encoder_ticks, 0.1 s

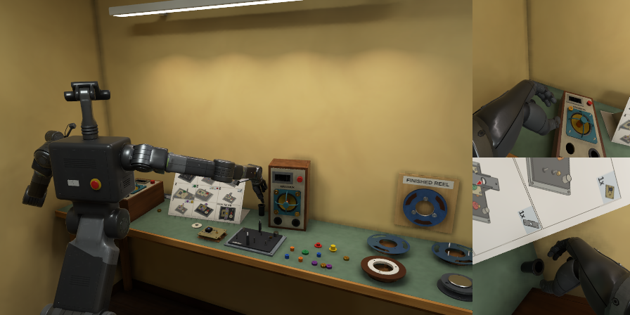R joints 53 69 -67 58 91 -33 -41, 517 -628 99, 10 -34 -94, 96 30 -1, 52, tips 15 13 124, 24 80 125, 6 81 125, -10 40 66, -22 39 60. L joints 17 37 23 134 62 -96 59, 396 278 342, 24 -66 -71, -94 -34 0, 28, tips 15 -25 124, 24 -69 125, 7 -69 125, -10 -40 66, -21 -39 60. Torso joints 368. Base. Camera -1314 -908 836, 94 21 -26, 21 -98 -2
2655,2830,1291,2706,3087,1676,1581,52,15,13,124,24,80,125,6,81,125,-10,40,66,-22,39,60,2238,2465,2313,3567,2757,951,2715,28,15,-25,124,24,-69,125,7,-69,125,-10,-40,66,-21,-39,60,368,0,0,2048

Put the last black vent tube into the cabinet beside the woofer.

2624,2807,1299,2677,3109,1709,1545,53,15,13,124,24,81,125,6,80,125,-10,40,67,-21,39,60,2238,2465,2314,3567,2758,951,2715,29,15,-25,124,24,-69,125,7,-69,125,-10,-41,66,-21,-39,60,368,0,0,2048
